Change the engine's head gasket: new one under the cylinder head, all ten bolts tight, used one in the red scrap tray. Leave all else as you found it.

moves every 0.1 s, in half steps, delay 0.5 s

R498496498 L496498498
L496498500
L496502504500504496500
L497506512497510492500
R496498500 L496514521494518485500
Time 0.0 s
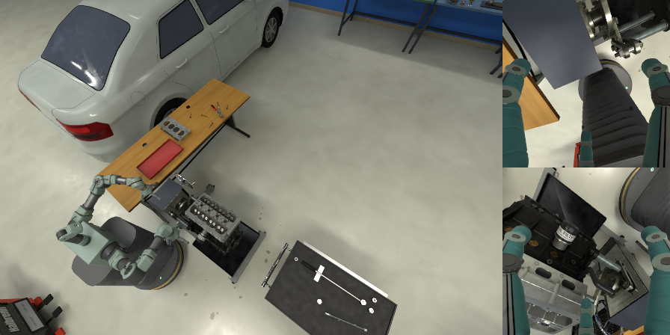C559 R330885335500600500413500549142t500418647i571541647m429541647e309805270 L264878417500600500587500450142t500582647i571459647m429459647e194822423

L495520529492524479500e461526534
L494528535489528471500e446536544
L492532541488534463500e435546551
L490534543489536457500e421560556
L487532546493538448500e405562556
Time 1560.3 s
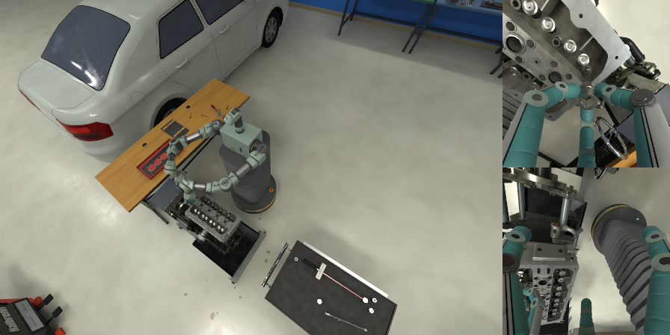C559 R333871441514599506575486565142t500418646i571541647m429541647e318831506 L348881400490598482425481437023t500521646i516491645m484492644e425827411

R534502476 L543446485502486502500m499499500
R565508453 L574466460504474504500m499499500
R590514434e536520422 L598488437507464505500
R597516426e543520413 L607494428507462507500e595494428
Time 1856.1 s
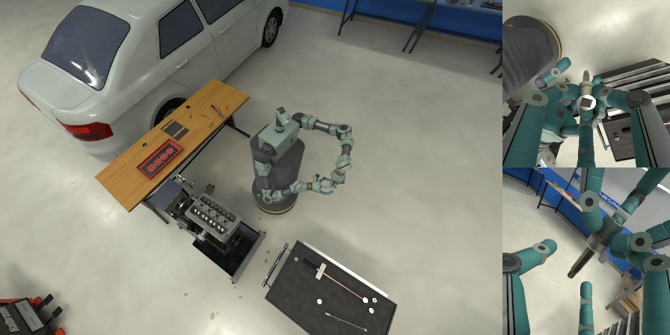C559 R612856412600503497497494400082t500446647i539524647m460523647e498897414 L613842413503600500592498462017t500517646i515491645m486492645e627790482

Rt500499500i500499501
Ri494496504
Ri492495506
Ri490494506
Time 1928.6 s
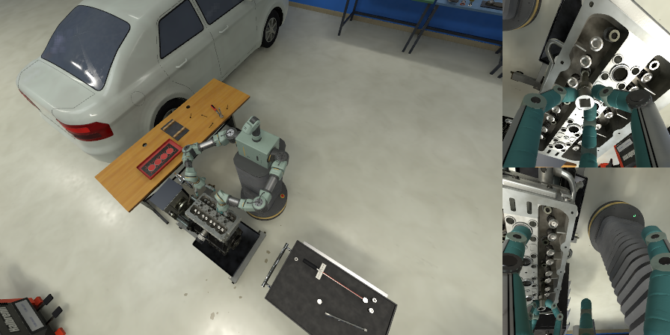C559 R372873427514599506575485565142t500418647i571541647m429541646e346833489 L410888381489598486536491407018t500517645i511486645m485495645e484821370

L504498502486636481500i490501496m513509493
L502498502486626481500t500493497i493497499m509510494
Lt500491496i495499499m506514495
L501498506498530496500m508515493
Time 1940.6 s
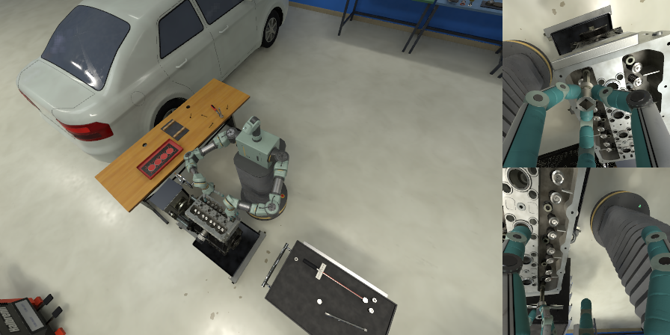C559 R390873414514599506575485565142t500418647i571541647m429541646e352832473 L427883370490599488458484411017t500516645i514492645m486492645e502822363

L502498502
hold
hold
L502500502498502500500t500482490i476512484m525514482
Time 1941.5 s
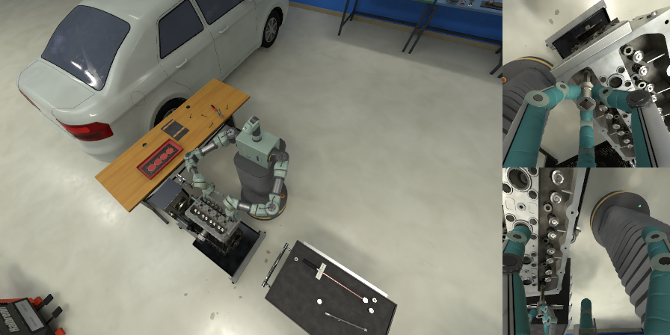C559 R390873414514599506575485565142t500418647i571541647m429541646e352832473 L427884370490599488441484421017t500516645i514492645m486492645e502824363

Lt500510501i509495501m491495501
L502492502i509495501m492495501
L505468508m494496501
R508498499 L513446507
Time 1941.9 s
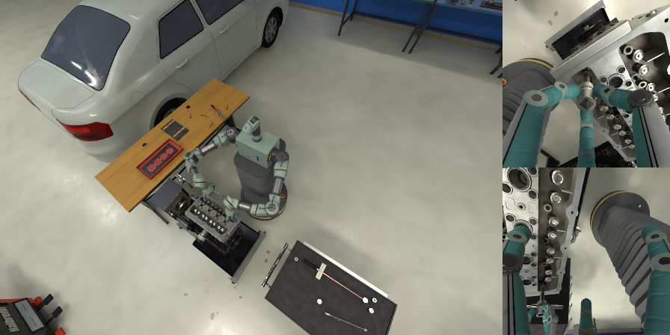C559 R390873414514599506575485565142t500418647i571541647m429541646e352832473 L427884370490599487440483422022t500519645i516491646m483491645e502824363

R539502486 L541448488500492502500t500501500
R573508470e534516442 L572468460502482502500e573490486
R600510457e548518423 L598488439502476504500
R609512450e558518416 L606496433502474504500
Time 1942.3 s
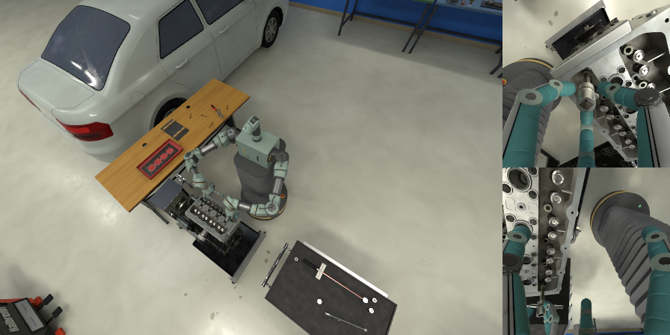C559 R390873414514599506575485565142t500418647i571541647m429541646e352832473 L427884370490599487440484422040t500528646i524486646m476487646e502823363

R609512450e560514419 L608496432502474504500
R610514454e566516421 L604496437502474504500
R606514457e572518422 L602496437502474502500
R606512457 L600496439500474502500
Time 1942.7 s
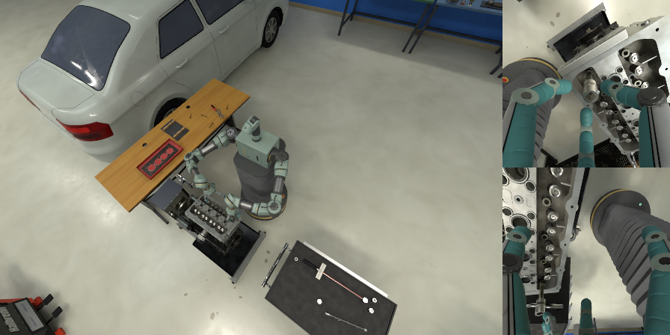C559 R394873412515599506575485565142t500418647i571541647m429541646e354832469 L432877368490599487443483419043t500529646i526485647m475486646e508819362

R606514455 L602496437502474502500
R602514455 L596496440500476504500
R580516461 L568498459500484502500
R557516472 L534498480500492500500
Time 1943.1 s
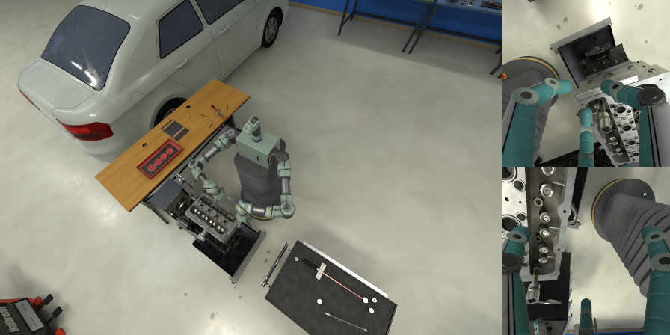C559 R416877402514599506575485565142t500418647i571541647m429541646e367835451 L453877355489599487459483410043t500530646i526485647m475486646e532820361

R539514492 L506496499
R535510506
R530502495
R525494473
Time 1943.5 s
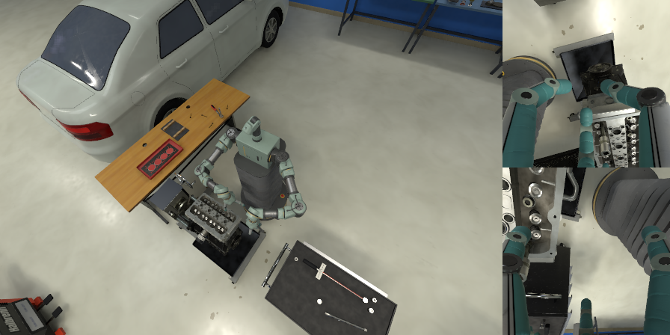C559 R432879395514599506575485565142t500418647i571541647m429541646e377837442 L468877345490599486472484406043t500530646i526485647m475486646e544821363

R521490454e547498471
R523490449e551498471
R523492449e553500472
R515492448t500496498e553496472
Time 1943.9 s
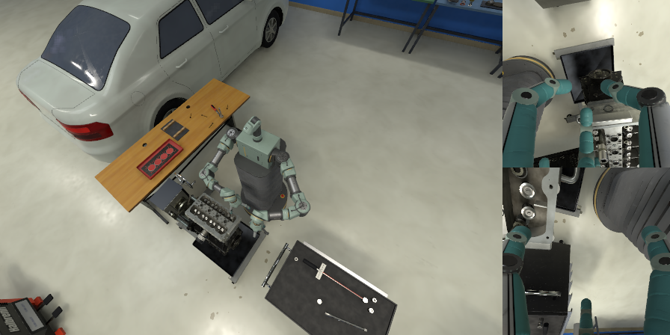C559 R441882392514599506575485564142t500418647i571541647m429541646e384838437 L472877342490599486475484405043t500530646i526485647m475486646e547821363

R493490448t500495497
R472488461t500498499
R465492492
R471496527t500501500
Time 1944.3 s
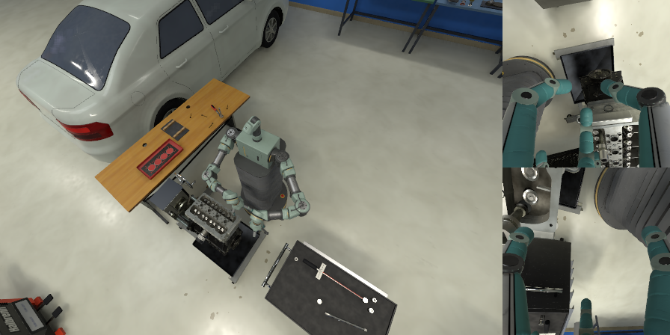C559 R445881386515599506575485564142t500422649i571541647m429541646e391838433 L473877342490599486475484405043t500530646i526485647m475486646e548821363

R479502550
R480502556
R478504557
R482506560t500505503
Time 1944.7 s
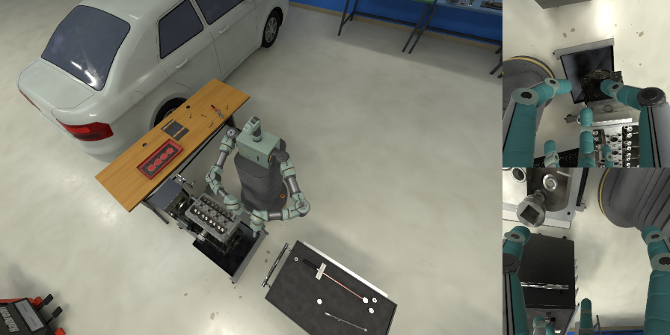C559 R446880376514599506575485564142t500417646i571541647m429541646e398837430 L472877342490599486475484405043t500530646i526485647m475486646e547821363

R504506560t500507504
R527506549t500505503
R536502516t500501500
R528498481t500499499e538506478
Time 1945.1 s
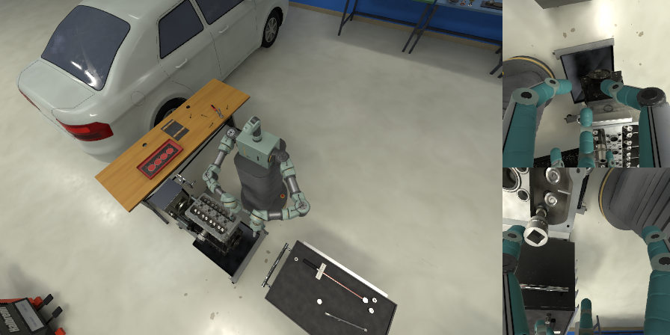C559 R440880382514599505575486565142t500413644i571541647m429541646e389838434 L472877342490599486475484405043t500530646i526485647m475486646e548821363

R521494456
R519492450
R519492450
R514490446t500495498
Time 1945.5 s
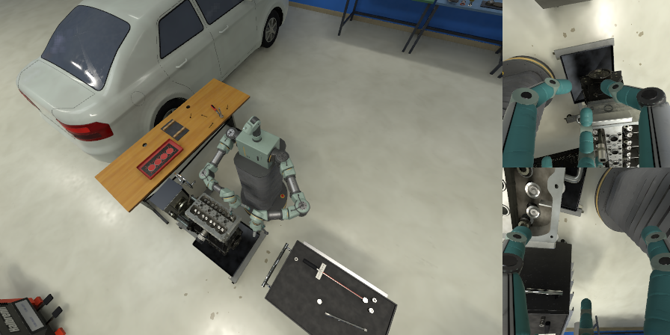C559 R440882391514599505575486565142t500419647i571541647m429541646e385838437 L472876342490599486475484405043t500530646i526485647m475486646e548821363

R493490448t500494498
R474488459
R465492492t500499500
R471496527t500501500
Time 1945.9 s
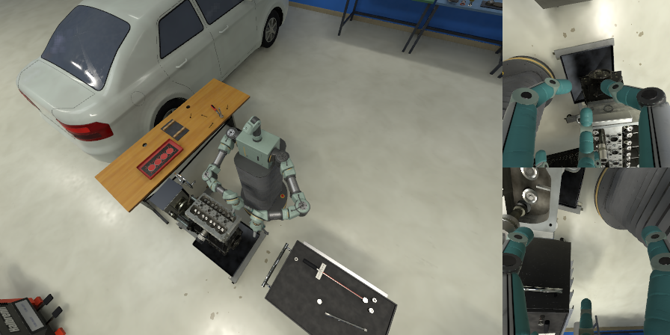C559 R446881385515599506575485564142t500423648i571541647m429541646e393838432 L473877342490599486475484405043t500530646i526485647m475486646e547821363

R477502551
R480502556
R480504556t500501501
R484504560t500506503
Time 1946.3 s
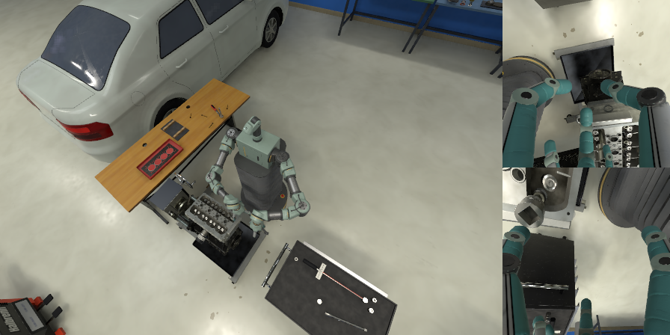C559 R446880376514599506575485564142t500417646i571541647m429541646e398837430 L472877342490599486475484405043t500530646i526485647m475486646e547821363

R504506560t500508504e476516519
R526506554t500507503
R530506535t500501500
Rt500499499
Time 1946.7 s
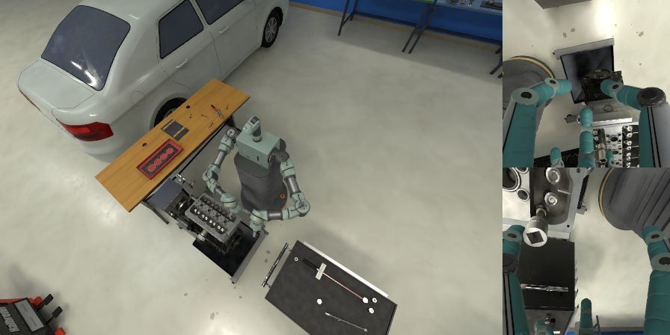C559 R441881381514599505575486565142t500413644i571541647m429541646e391837433 L472877342490599486475484405043t500530646i526485647m475486646e547821363

R505500506
hold
hold
hold
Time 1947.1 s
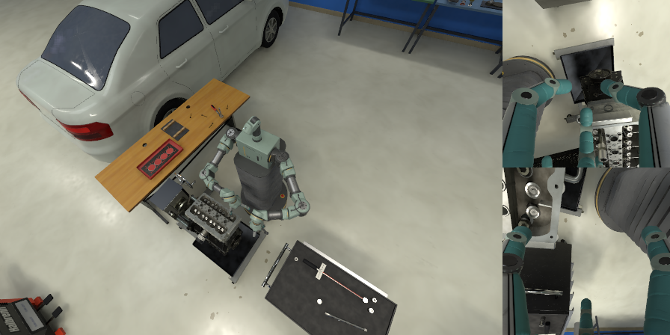C559 R441882392514599505575486565142t500420648i571541647m429541646e385840437 L472876342490599486475484405043t500530646i526485647m475486646e548821363

hold
R498496504 L498496504
hold
R496496504
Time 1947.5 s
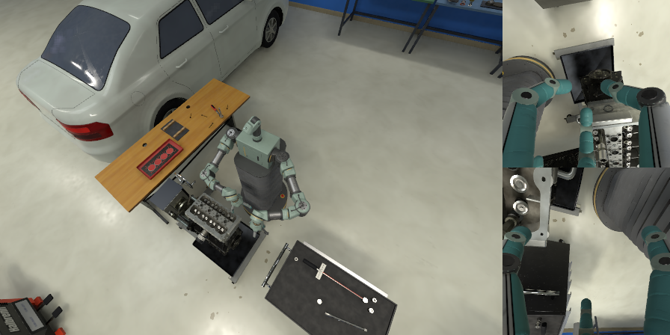C559 R443883392514599506575485565142t500418647i571541647m429541646e385840437 L472877342490599486475484405043t500530646i526485647m475486646e547821363

L498498504
hold
hold
hold
R501496476
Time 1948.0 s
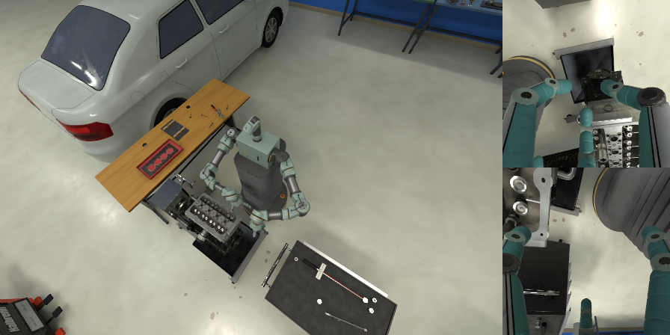C559 R443882393514599506575485565142t500418647i571541647m429541646e385840437 L472877342490599486475484405043t500530646i526485647m475486646e547821363

R505492449
R511490432
R517490436
R511490434
R495490436t500488496
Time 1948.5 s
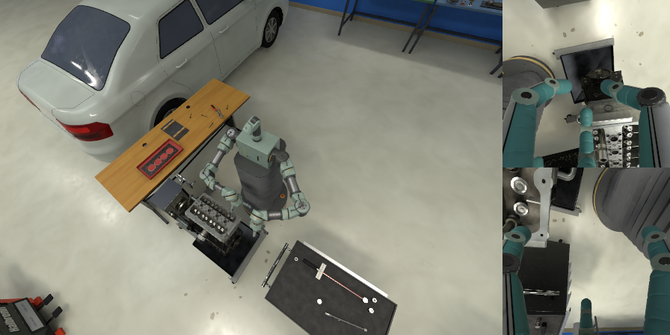C559 R442882393514599506575485565142t500418647i571541647m429541646e385840437 L472877342490599486475484405043t500530646i526485647m475486646e547821363

R482496478t500487496
R479500530t500496499
R475502565t500501500e449520529
R475502573t500503501
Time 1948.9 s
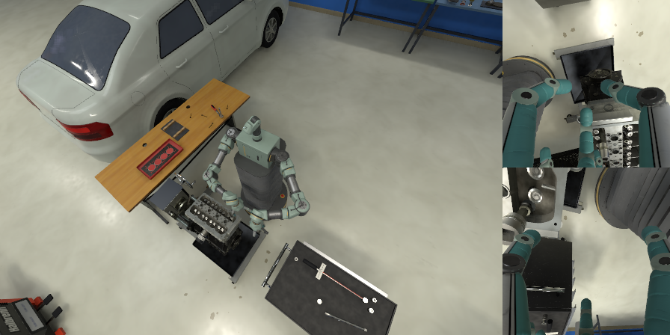C559 R445881383515599506575485564142t500428650i571541647m429541646e392838433 L472876343490598486475484405043t500530646i526485647m475486646e547821363

R490506573 L501494506
R509508567t500510504
R519502524t500508503
R519496472t500502501
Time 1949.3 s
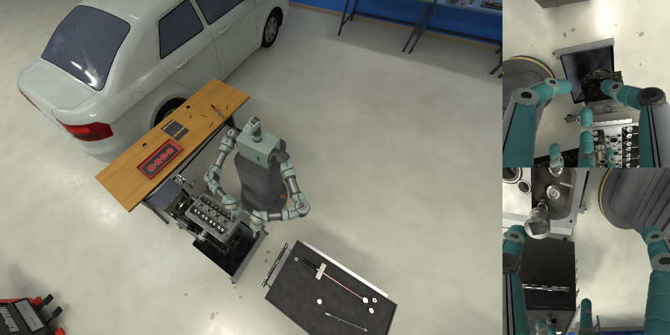C559 R443881379514599506575485564142t500415646i571541647m429541646e395837431 L472877342490599486475484404043t500530646i526485647m475486646e547821363

R518492440t500499500
R519490436
R509488435t500493497
R494488438t500488495
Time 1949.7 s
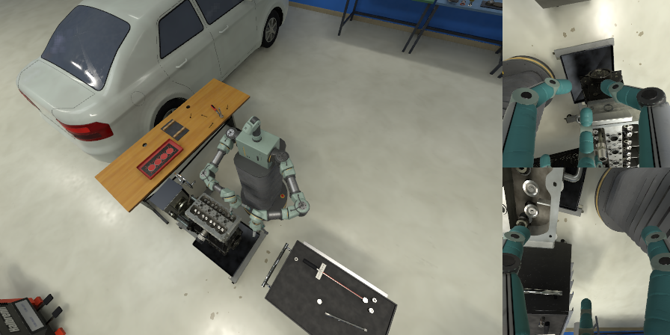C559 R441882391514599505575486565142t500418647i571541647m429541646e386840437 L472876342490599486475484405043t500530646i526485647m475486646e547821363

R482496480t500487495
R479500530t500496499
R475502565t500501501e449520529
R475502571
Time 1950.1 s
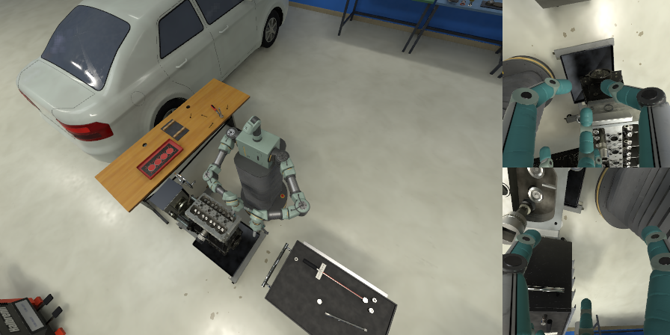C559 R445881383515599506575485564142t500428650i571541647m429541646e392838433 L472876343490599486475484405043t500530646i526485647m475486646e547821363

R492506573t500506502
R509508567t500511504
R521502524t500509503
R519496474t500502501
